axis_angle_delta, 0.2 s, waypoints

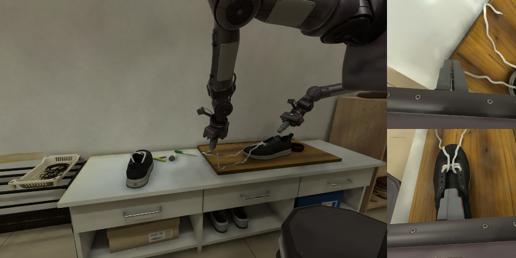R 493 -5 556, -9 76 -64, 99 12 0, 0. L 382 428 535, 43 -3 -90, 51 -82 26, 2. Base. Camera -331 704 808, 94 -25 -25, -25 -97 2

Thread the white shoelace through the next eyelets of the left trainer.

right position: 0.0 0.0 0.0
left position: 0.0 0.0 0.0; rotation: -0.42 -0.01 0.91 0.1; gripper: 0.5
base: 0.0 0.0 0.0
